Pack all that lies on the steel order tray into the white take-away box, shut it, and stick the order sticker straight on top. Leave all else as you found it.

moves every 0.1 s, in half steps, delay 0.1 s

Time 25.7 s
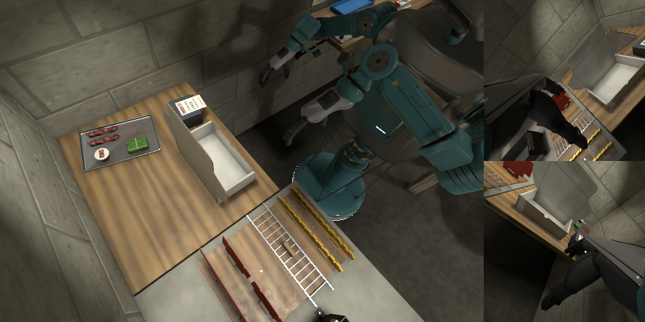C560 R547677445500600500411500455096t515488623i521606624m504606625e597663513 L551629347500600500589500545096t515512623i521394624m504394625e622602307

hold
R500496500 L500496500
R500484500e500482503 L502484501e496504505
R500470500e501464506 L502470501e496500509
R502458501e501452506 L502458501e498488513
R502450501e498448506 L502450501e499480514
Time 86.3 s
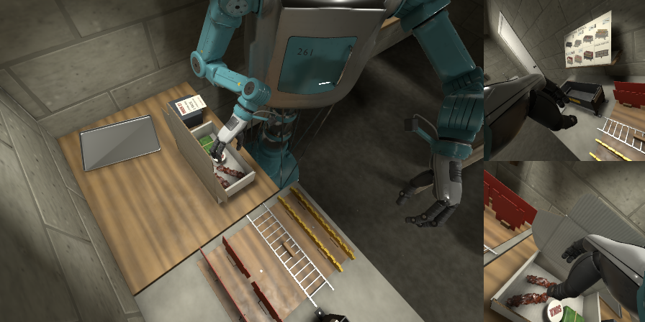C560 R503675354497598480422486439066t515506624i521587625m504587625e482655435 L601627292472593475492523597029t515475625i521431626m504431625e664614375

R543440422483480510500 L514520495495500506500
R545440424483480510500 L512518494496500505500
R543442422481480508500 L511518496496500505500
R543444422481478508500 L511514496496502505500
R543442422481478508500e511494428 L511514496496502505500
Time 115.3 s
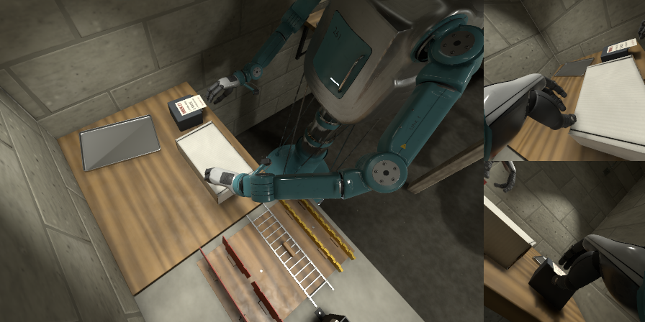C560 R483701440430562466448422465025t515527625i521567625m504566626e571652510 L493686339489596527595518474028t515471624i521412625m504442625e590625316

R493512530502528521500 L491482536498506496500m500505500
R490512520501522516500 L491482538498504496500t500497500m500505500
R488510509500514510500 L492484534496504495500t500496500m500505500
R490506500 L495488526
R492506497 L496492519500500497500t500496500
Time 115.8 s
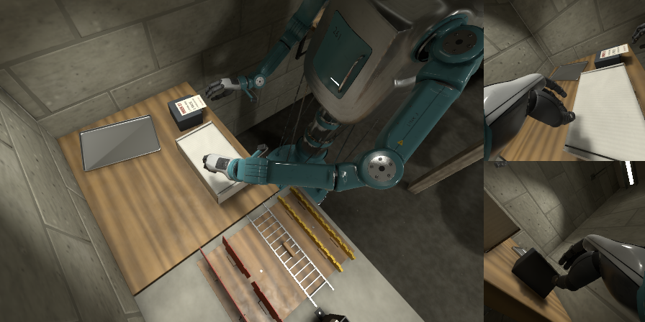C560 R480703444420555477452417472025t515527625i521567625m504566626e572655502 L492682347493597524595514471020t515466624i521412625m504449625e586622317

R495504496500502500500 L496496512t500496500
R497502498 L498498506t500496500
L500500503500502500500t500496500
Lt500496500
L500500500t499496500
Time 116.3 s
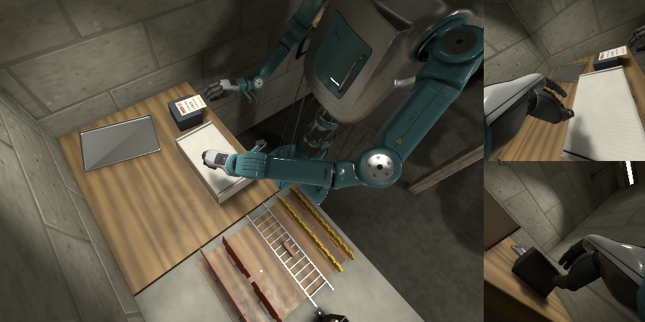C560 R479704444419555478451417472025t515527625i521567625m504566626e572655501 L491681348494597525595513470014t516460625i521412625m504450625e585622317

Lt500498499i500503500m500501500
Lt500493497i500508500m500503499
Lt500498500i500506500m501500500
Li500505500m500499500
Li500505500
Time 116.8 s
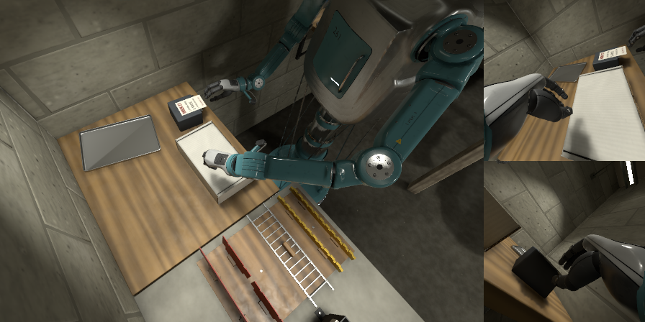C560 R479704444419555478451417472025t515527625i521567625m504566626e572655501 L491681348494597525595513470007t516457624i521419625m504449625e585622317

Li500505500
Li500505500
Li500505500
Li500505500
Li500505500
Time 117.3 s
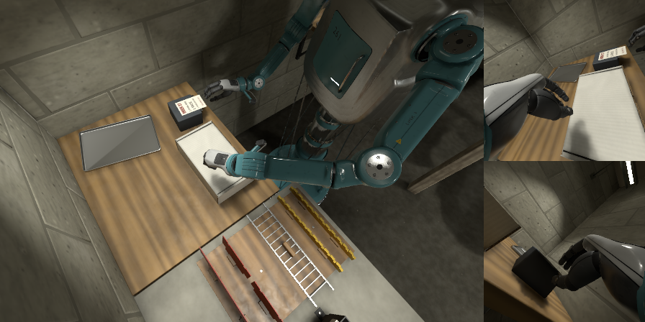C560 R479704444419555478451417472025t515527625i521567625m504566626e572655501 L491682348494597525595513470003t516457625i521427625m504449625e585622317

R495500496 Li500505500
R483500490 Li500505500
R472500484 Li500505500
R469500482 Li500505500
R473500482 Li500505500
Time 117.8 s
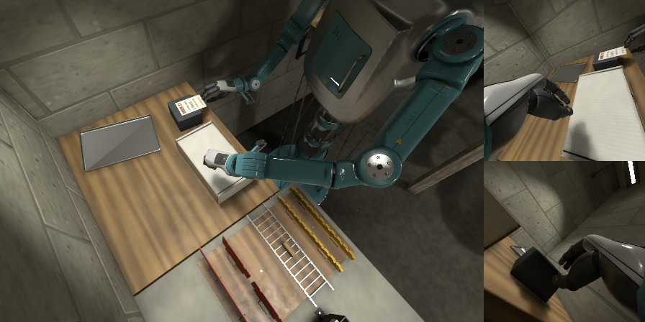C560 R474704441419555478452417472025t515527625i521567625m504566626e568655497 L491682348494597525595513470000t516456625i521435625m504449625e585622317

R478500486 Li500505500
R484500491 Li500505500
Li500505500
R498500499 Li500505500
Li500505500
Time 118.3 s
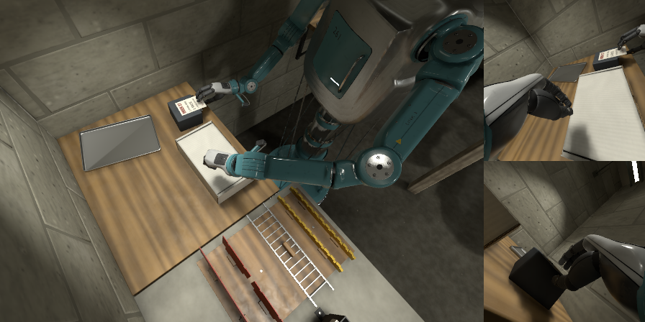C560 R471704439419555478451417472025t515527625i521567625m504566626e565655494 L491681348494597525595513470000t516456624i521443625m504449625e585622317

Li500505500
Rt500506500i500495500m500495500 Li500506500
Lt500496498i500503498m500502499
Rt500506500i500494500m500494500 Li500503498
Rt500506500i500494500m500494500 Lt500496499
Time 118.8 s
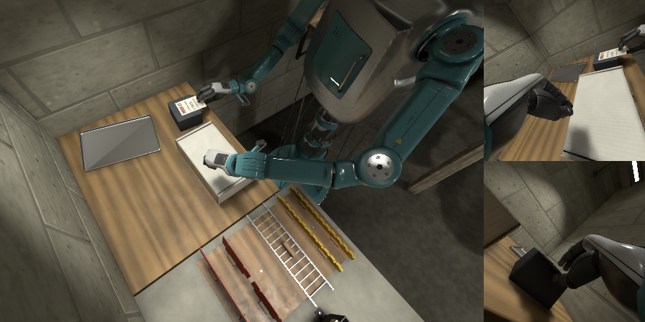C560 R471704439419555478451417472013t516533625i521561626m504561626e565655494 L491682348494597525595513470000t515456624i521446625m504450625e585622317

Rt500505500i500494500m500494500 Lt500496499
Rt500506500i500494500m500494500
Rt500506500i500494500m500494500
Rt500506500m500495500
R497500500t500504499i500496499m500499499
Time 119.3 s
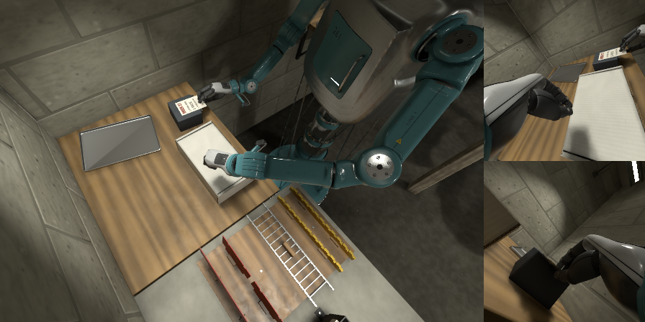C560 R471704439419555478452417472002t515537626i521555627m504554627e565655494 L492681348494597525595513470000t515456624i521446625m504450625e585622317

Rt500509496i500494497m500497497
Rt501514494i499491496m500496497
Rt501514495i499490496
Rt501511496m500495498e492498504
R500504500e482492511
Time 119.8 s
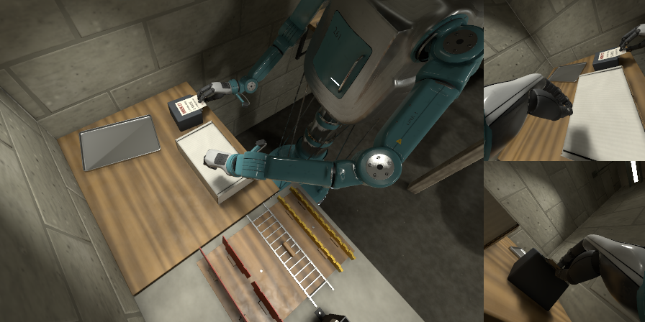C560 R471703439419554478452417473000t515541624i521554626m504554625e564654495 L492681348494597525595513470000t515456624i521446625m504450625e585622317

Re474488515
Re470486513
Re469486512
Re467484510
Re468484509
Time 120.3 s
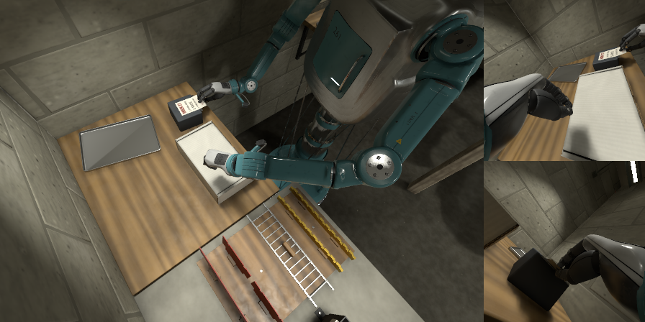C560 R471703439419554478452417473000t515541624i521554626m504553625e556651498 L492682348494597525595513470000t515456624i521446625m504450625e585622317

Re468484506
Re468482503
Re467482500
R499500502
R497490500e484488511
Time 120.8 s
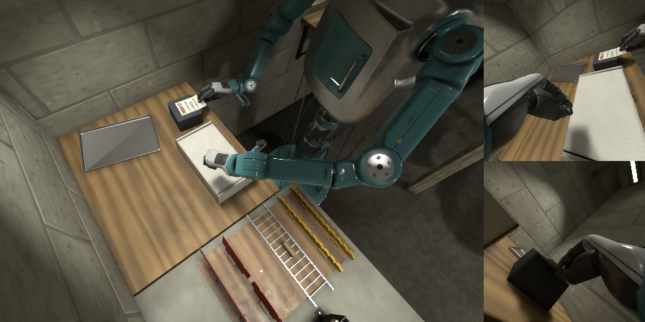C560 R471703439419554477452417473000t515541624i521554626m504553625e549647499 L491682348494597525595513470000t515456624i521446625m504450625e585622317

R494478498
R491466496
R488458493
R484454491
R483454490
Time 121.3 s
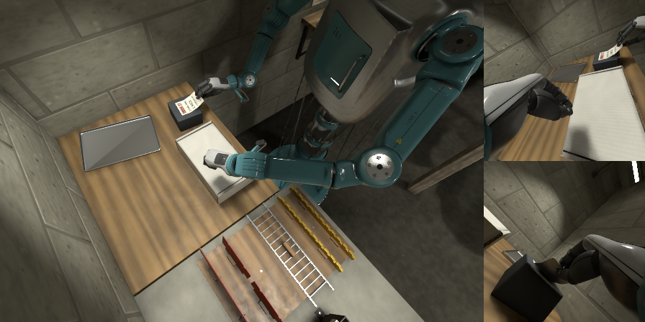C560 R468693437419555478451417472000t515542624i521552625m504553625e546643505 L491681348494597525595513470000t515456624i521446625m504450625e585622317

R484454491
R486454492499500502500
R488452493498500503500
R492452494498498503500e488484516
R497452498498498506500e488484519
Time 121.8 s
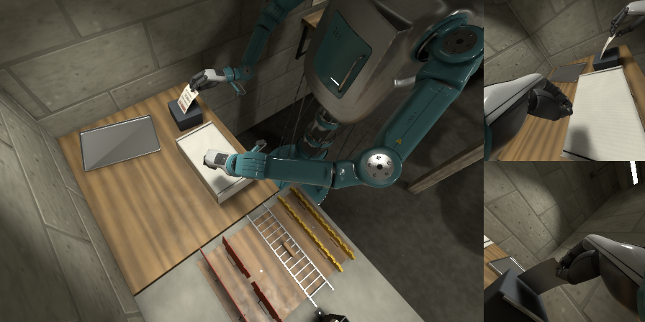C560 R465681435419553477453416473000t515542624i521552625m504553625e544640509 L491681348494597525595513470000t515456624i521446625m504450625e585622317

R492464484498502506500e490496497
R480484460499508504500e488510459
R471496428500512503500
R470502407503514502500
R475500394504514501500
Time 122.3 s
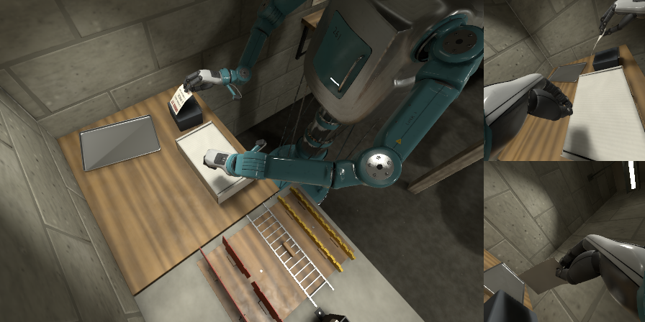C560 R459677422415550483454414476000t515542624i521552625m504553625e541642495 L491682348494597525595513470000t515456624i521446625m504450625e585622317

R485496389506514499500
R504496388505512496500e498492376
R523494390505510496500e506486385
R542490397506506495500e518492406
R560492407506500492500e524498431
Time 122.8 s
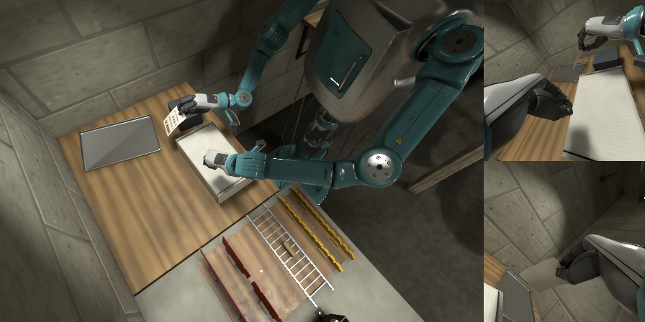C560 R463675390416553494449417476000t515542624i521552625m504553625e542642463 L491682348494597525595513470000t515456624i521446625m504450625e585622317

R571492418504494491500e516494455
R581496426502488491500e503490472
R582498437499482492500e498496493
R582504451496474492500e499508514
R573506470495472494500i499492497m500495498e502512527
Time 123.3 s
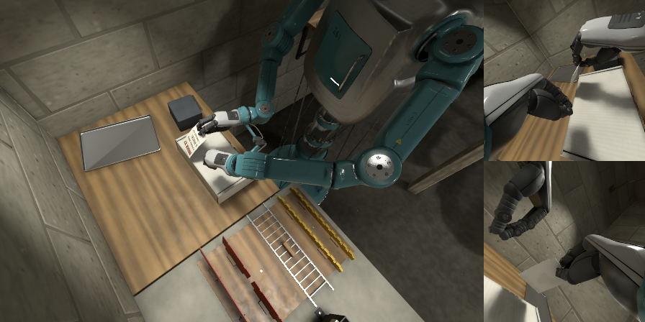C560 R482675374421559483447421469000t515542624i521552625m504553625e544641458 L491682348494597525595513470000t515456624i521446625m504450625e585622317

R555506484496476495500e501510528
R530504493497484498500e497506520
R511504498
hold
hold
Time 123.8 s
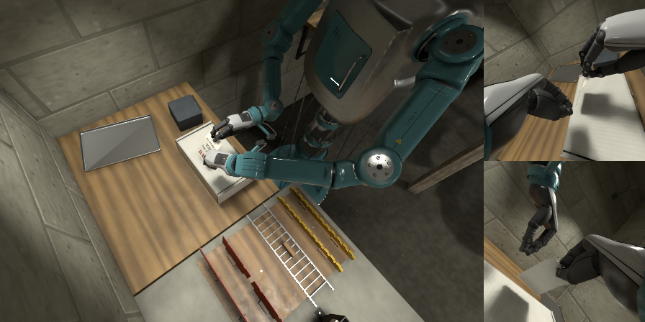C560 R490676371425560473450421465000t515542624i520552625m504552625e544643462 L491682348494597525595513470000t515456624i521446625m504450625e585622317

R500500500
R499502502500498500500
R499508504500494500500
R498512509500492500500
R501514508500494500500
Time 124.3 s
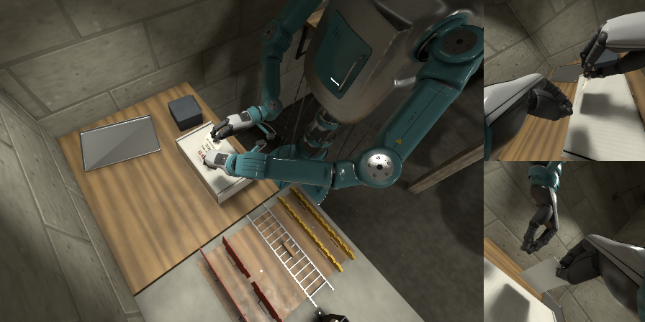C560 R490677372426560470451421463000t515542624i520552625m504552625e543643464 L491681348494597525595513470000t515456624i521446625m504450625e585622317

R504520505500496500500
R503530502
R505534504499500502500
R509534504498500503500
R513532510498500503500
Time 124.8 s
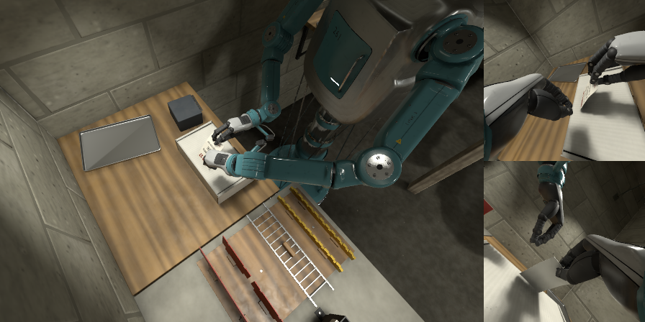C560 R492684373426559468453420463000t515542624i520552625m504552625e546644463 L491682348494597525595513470000t515456624i521446625m504450625e585622317

R514532511
R514532511499500502500
R514532511
R514532511501500498500t501509497m501495497
R514532508504500495500
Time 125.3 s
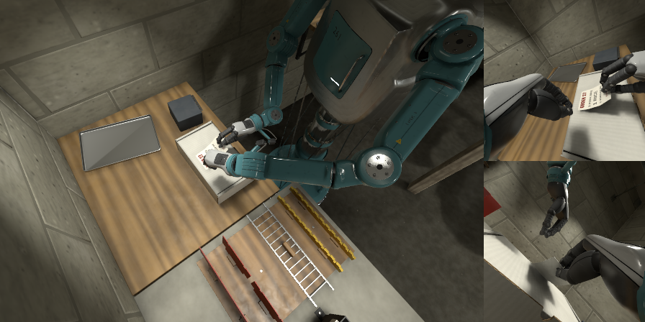C560 R496693376425558468453419463000t515542624i520552625m504552625e550647462 L491682348494597525595513470000t515456624i521446625m504450625e585622317

R509526504504500495500 L494506511
L482520527
L472534544
R499500502 L465546556
L468550556
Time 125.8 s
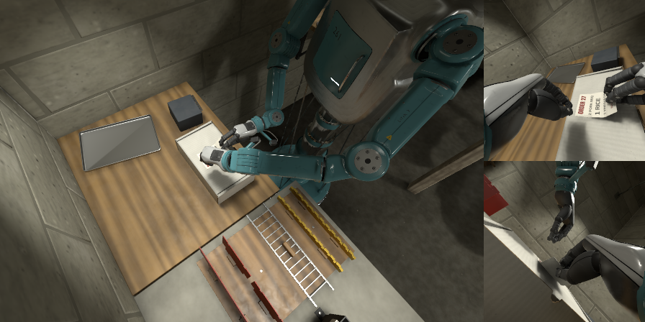C560 R497697376426560469452421462000t515541624i520552625m504552625e551647461 L486688357494597525594513470000t515456624i521446625m504450625e579625326

L474546545
L480540530
L490534517
L496526509
L498522503
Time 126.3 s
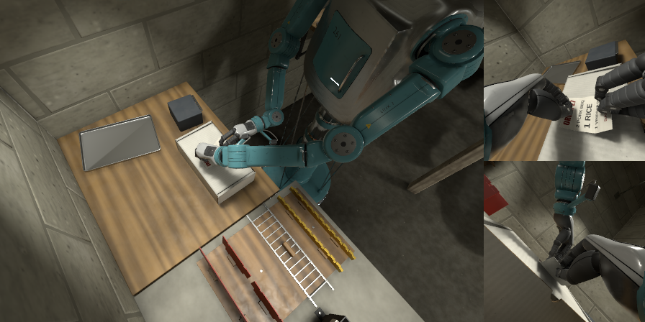C560 R497697377426560469452421462000t515541624i520552625m504552625e551647462 L482698365494597525594513470000t515456624i521446625m504450625e573629339

L499516502
hold
hold
hold
R498500499502500497500t500505499i500496499m500498499 L501504498t500496499m500501501
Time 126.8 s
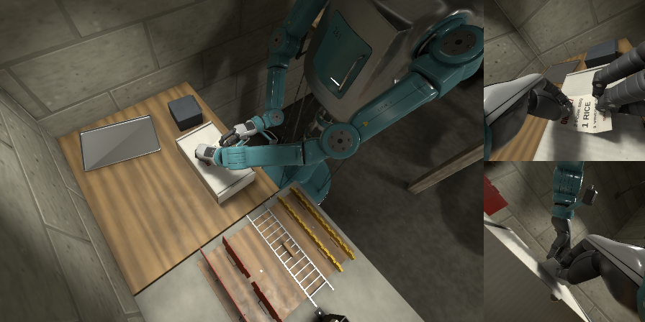C560 R497697377427560469451421462000t515541624i520552625m504552625e551647462 L482700365494597524594514470000t515456624i521446625m504451624e572629341

R497500498503498492500t501500500i500500501m500499500e486494505
R495500496503498492500t500499500i500501500m500501500 L501506498
R495500496503498492500t500498500i500502500m500502500
R495500496503498492500t500498500i500502499m500503500 L504508498498502499500
R494500498503498492500t500498500i500507501m500503500
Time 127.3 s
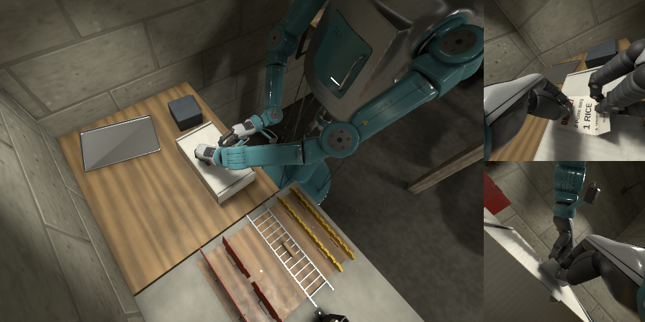C560 R496697376431566470447426459000t515538624i520551626m504554625e549646463 L481700365494597524594514470000t515457625i521446625m504452624e572629341

R495500496503498492500t500491500i500515499m500509500 L504510498
R494500495505498494500t500483499i500521498m500514500
R494502495503498492500t500480499i501513498m500513500
R492502497503498492500t501483499i501508499 L504512498
R494500498503498492500t501489500i501502501
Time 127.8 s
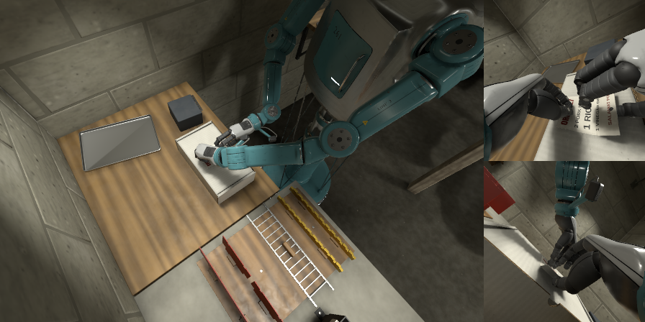C560 R495697375437572471443431455036t515519623i521570625m504570625e547645464 L481700365493597524594514469000t515457625i521446625m504453624e571629342

R497500498503498492500 Lm500499501
R497502498503498492500 L505512496
R497502498503498492500t500496501 L505514496
R502500501t500497501
R508500509501500498500t500498502 Lt501489496i499507497m500501500
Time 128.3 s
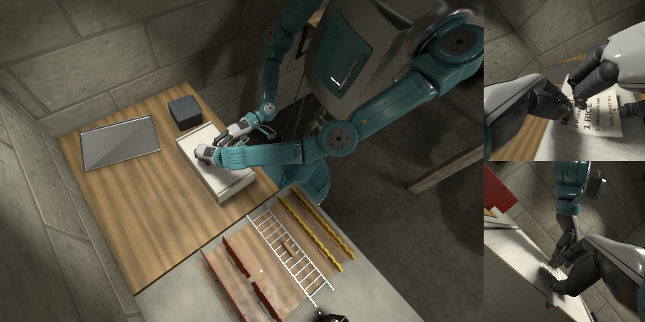C560 R495696375441575471440435453037t516518624i521571626m504570625e545645466 L481700365494597524594514469000t516457625i521446625m504453623e571629342

R515498516t500500501 Lt502482493i499511496m500503499
R520494520t499499501 Lt502480492i499513495m500504499
R519492522t499501500
R517496520t499505500 Lm501503499
R510498513
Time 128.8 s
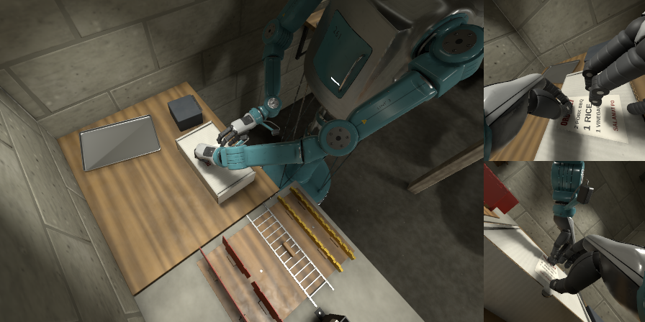C560 R499695380441576472439436453036t515519625i521571626m504570625e546646473 L481700365493597524594514469000t515453624i521446626m504454623e571629342

L508512496
Rt500502500
L507512498
Lt501486494i499511495m500502500
Lt500495497i500505498m499499501
Lt499500499i500502499m499498502
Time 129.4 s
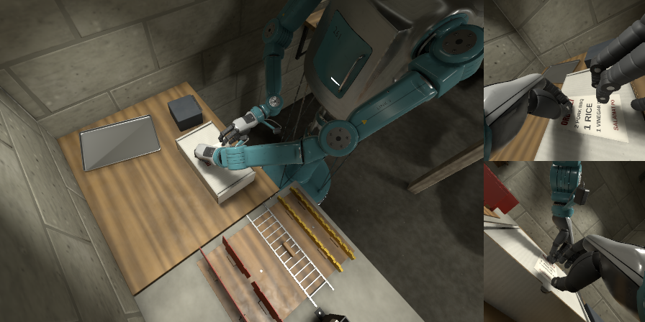C560 R500695381441576472440435453033t515523625i521571626m504570625e546646474 L481700365493597524594514469000t516454624i521446625m504454623e571629342

Li500501499
R500500503t500504500i500496500m500497501
R506500512493502502500t500506500i500494500m500496501 Li500502500
R511504526485506506500t500506500i500494500m500495500 Li500502500
R517508540479510512500t500506500i500494500m500494500 Lm499497502
